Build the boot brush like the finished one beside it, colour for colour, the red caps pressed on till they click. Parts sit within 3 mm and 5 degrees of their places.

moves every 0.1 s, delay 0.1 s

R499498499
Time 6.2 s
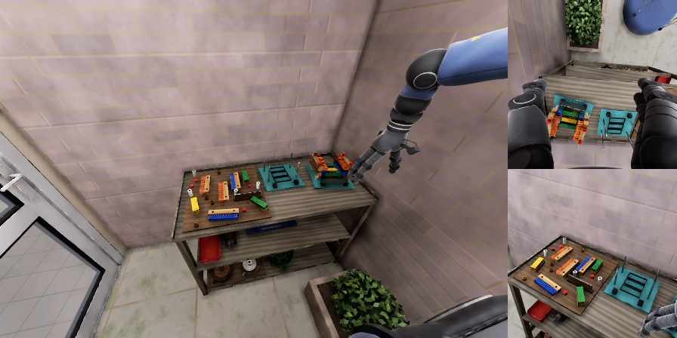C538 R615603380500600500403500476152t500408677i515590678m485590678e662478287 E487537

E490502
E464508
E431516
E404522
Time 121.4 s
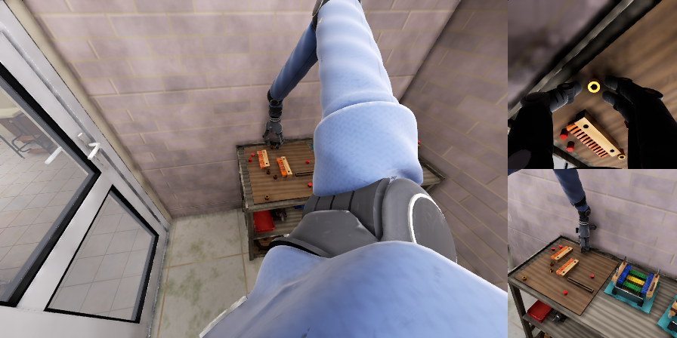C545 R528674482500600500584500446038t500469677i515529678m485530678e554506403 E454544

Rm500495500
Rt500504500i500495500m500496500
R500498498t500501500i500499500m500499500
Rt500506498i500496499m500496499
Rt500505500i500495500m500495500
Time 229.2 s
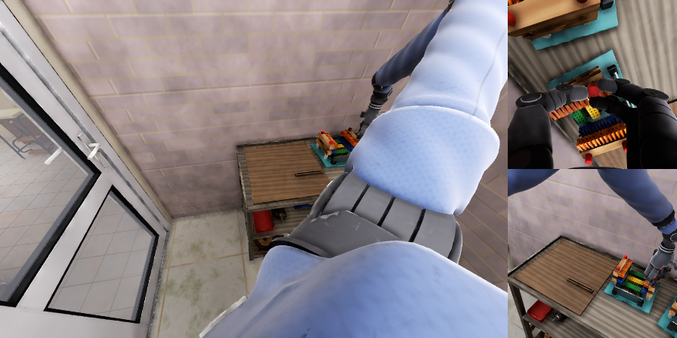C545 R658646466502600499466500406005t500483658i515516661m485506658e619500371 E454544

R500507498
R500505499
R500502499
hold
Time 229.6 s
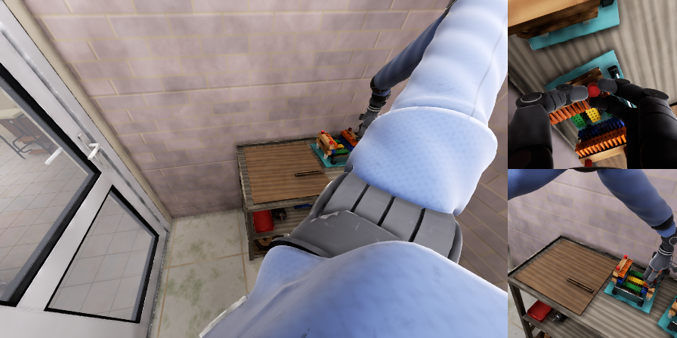C545 R658650466502600499466500406005t500483658i515516661m485505658e619502372 E454544

hold
Rt500502499i500495497
Rt500501500i500499500
R500498498t500498500i500501500m500502500
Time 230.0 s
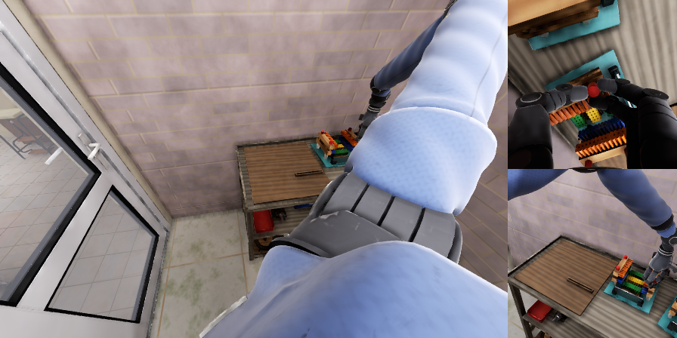C545 R658650466502600499466500406006t500482659i515516661m485505658e619502372 E454544

R500497498t500497500i500503500m500503500
R500490498501499500500t500496500i500504500m500505500
R499483497501499501500t500492500i500508500m500513501
R498483489502500502500m500515502
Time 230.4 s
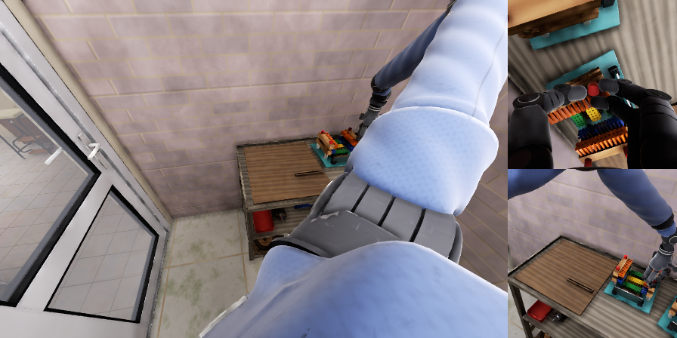C545 R658648465502600500467500406012t500479659i515519661m485509658e619501371 E454544

R496490482t500496500i500504500m500513502
R496496482501500501500i500501499
R497498488t500501500
R499501494
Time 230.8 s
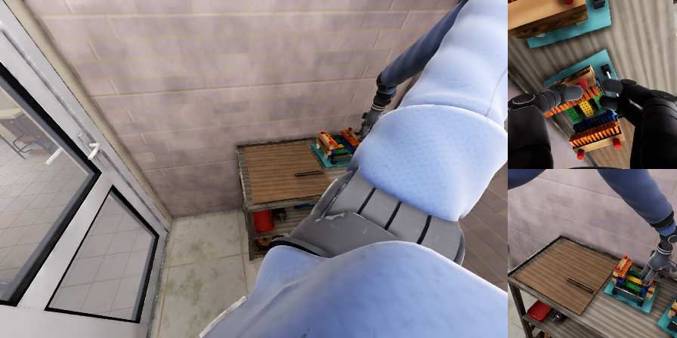C545 R657644460500600502467501406027t500474659i515524660m485523660e621495366 E454544

R499503497m500501500
R499504498
R500505498
R500507498
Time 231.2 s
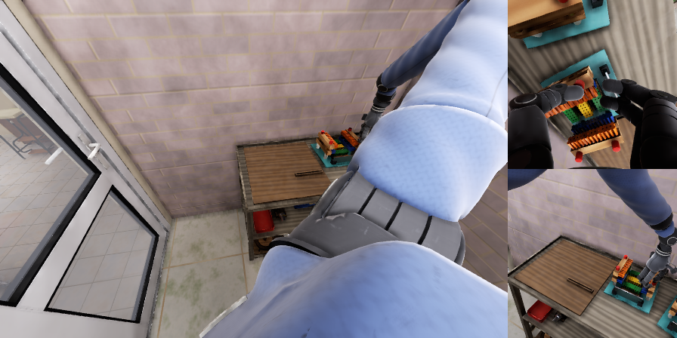C545 R657646459500600502467502406026t500475657i515524660m485524660e622495366 E454544

R500509498
R500509497t500499502
Rt500498503
Rt500498504
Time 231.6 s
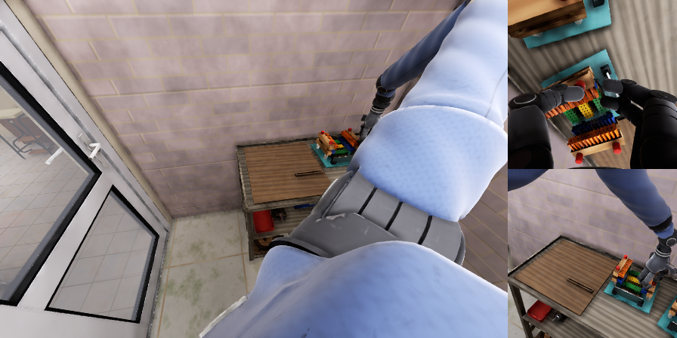C545 R657647460500600502467502406026t500476655i515524660m485524660e623496366 E454544

Rt500497505
R500505496t500491506i500505500m500505500
R500498496t500482509i500513505m500514505
R500487497t500473516i500521517m500521517
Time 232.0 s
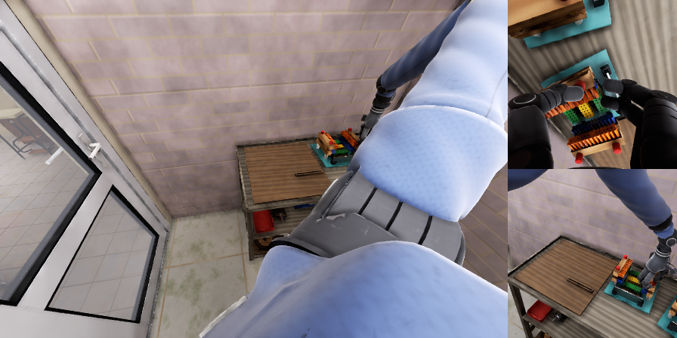C545 R657647460500600503467502406029t500475656i515526660m485526660e623496366 E454544

R500471498t500458519i500526517m500526517
R497458498t500463513i500519512m500519512
R491450496t500487506i500511504m500511504
R484450493t500502502i500504501
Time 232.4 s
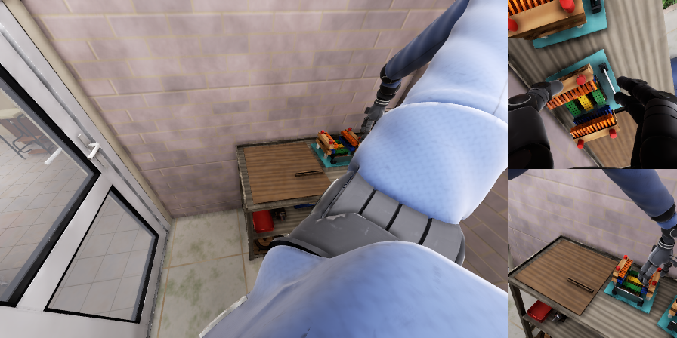C545 R655632458500600502467502406100t500431677i515554678m485554678e619485361 E454544

R476454491t500510500
R472460490t500508499
R471467490
R472473491
